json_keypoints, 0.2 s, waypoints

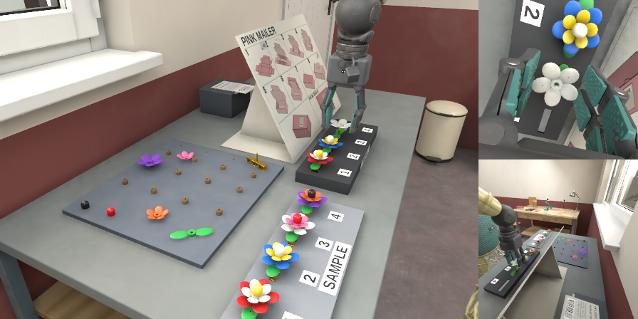R 484 -283 83, 0 0 -100, 95 -32 0, 51. Base. Camera 594 530 404, 13 -87 -48, -99 -16 1
{"arm": {"points": [483.6, -283.1, 202.7, 450.4, -271.7, 82.6, 517.7, -294.3, 82.8]}, "base": [0.0, 0.0, 0.000]}

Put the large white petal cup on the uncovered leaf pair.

{"arm": {"points": [484.2, -293.9, 200.7, 450.3, -282.3, 80.9, 516.9, -304.0, 80.5]}, "base": [0.8, 0.0, 0.000]}
